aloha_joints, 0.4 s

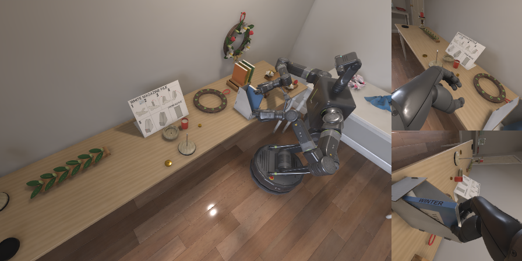R joints 86 36 -78 130 34 -91 18, 469 -93 1021, 58 -43 -69, 59 80 0, 9, tips 15 36 123, 24 60 125, 3 60 124, -10 43 56, -22 42 50. L joints 59 75 -35 130 64 -62 101, 470 232 1115, 37 -70 -62, -88 -47 0, 24, tips 15 -27 124, 24 -66 126, 7 -67 126, -10 -40 66, -21 -39 59. Torso joints 270. Base. Camera 670 1165 1961, 13 -61 -78, -96 -26 4
[1.034, 1.302, -0.604, 2.271, 1.116, -1.077, 1.765, 0.25, 0.015, -0.027, 0.124, 0.024, -0.066, 0.126, 0.007, -0.067, 0.126, -0.010, -0.040, 0.066, -0.021, -0.039, 0.059, 1.494, 0.621, -1.357, 2.277, 0.591, -1.589, 0.319, 0.10, 0.015, 0.036, 0.123, 0.024, 0.060, 0.125, 0.003, 0.060, 0.124, -0.010, 0.043, 0.056, -0.022, 0.042, 0.050, 0.270, 0.000, 0.000, 0.000]

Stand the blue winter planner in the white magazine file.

[1.034, 1.303, -0.603, 2.271, 1.116, -1.076, 1.765, 0.26, 0.015, -0.027, 0.124, 0.023, -0.066, 0.126, 0.007, -0.067, 0.126, -0.010, -0.040, 0.066, -0.022, -0.039, 0.060, 1.457, 0.625, -1.384, 2.280, 0.538, -1.574, 0.330, 0.00, 0.016, 0.071, 0.103, 0.021, 0.043, 0.117, 0.005, 0.043, 0.115, -0.011, 0.042, 0.056, -0.021, 0.041, 0.051, 0.270, 0.000, 0.000, 0.000]
